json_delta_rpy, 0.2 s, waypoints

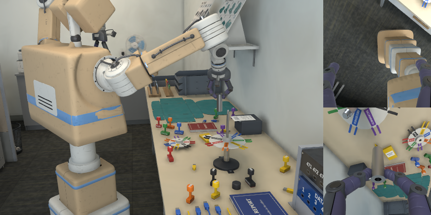R 526 -260 284, 37 22 -90, -52 85 0, 16, tips 0 -15 146, 0 18 146. L 266 249 412, 0 0 -100, 0 -100 0, 126, tips 0 75 146, 0 -74 147. Base. Camera -501 -1069 635, 62 72 -29, 75 -66 -3

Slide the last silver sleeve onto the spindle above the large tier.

{"right": {"position": {"x": -17.5, "y": -30.9, "z": 38.6}, "rotation": {"roll": -0.5, "pitch": 0.2, "yaw": 2.5}, "grip": 0.01, "thumb": {"thumb_x": 0.0, "thumb_y": 15.2, "thumb_z": -6.4}, "index": {"index_x": 0.0, "index_y": -22.8, "index_z": -10.3}}, "left": {"position": {"x": -0.1, "y": -0.1, "z": 0.1}, "rotation": {"roll": 0.1, "pitch": -0.1, "yaw": 0.0}}, "base": {"forward": -0.2, "left": -0.2, "turn_left": 0.0}}
